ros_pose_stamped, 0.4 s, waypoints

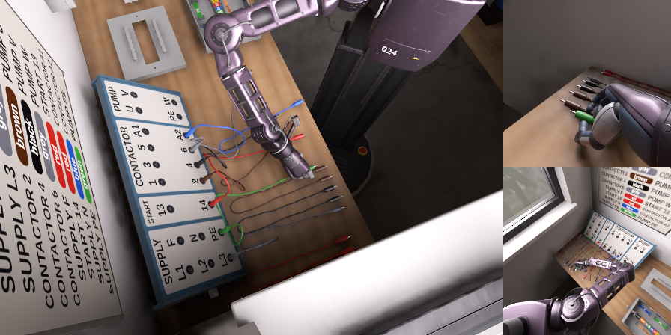R 358 -110 7, -29 43 -86, 71 70 10, 10, tips 15 23 91, 14 55 92, 5 36 63, -8 34 56, -18 32 50. Base. Camera 750 -201 958, -33 -7 -94, -32 95 4
pose: {position: {x: 0.3581, y: -0.1098, z: 0.0072}, orientation: {x: -0.361, y: -0.894, z: -0.148, w: 0.223}}
gripper: {position: 0.0100}
thumb: {thumb_x: 0.0146, thumb_y: 0.0232, thumb_z: 0.0908}
index: {index_x: 0.0144, index_y: 0.0554, index_z: 0.0916}
middle: {middle_x: 0.0050, middle_y: 0.0363, middle_z: 0.0628}
ring: {ring_x: -0.0084, ring_y: 0.0338, ring_z: 0.0561}
little: {little_x: -0.0178, little_y: 0.0325, little_z: 0.0500}
base: {forward: 0.0000, left: 0.0000, turn_left: 0.000}

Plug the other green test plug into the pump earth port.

pose: {position: {x: 0.3556, y: -0.1114, z: 0.0008}, orientation: {x: -0.360, y: -0.894, z: -0.148, w: 0.222}}
gripper: {position: 0.0001}
thumb: {thumb_x: 0.0166, thumb_y: 0.0406, thumb_z: 0.0829}
index: {index_x: 0.0180, index_y: 0.0390, index_z: 0.0836}
middle: {middle_x: 0.0050, middle_y: 0.0362, middle_z: 0.0600}
ring: {ring_x: -0.0084, ring_y: 0.0338, ring_z: 0.0525}
little: {little_x: -0.0180, little_y: 0.0327, little_z: 0.0475}
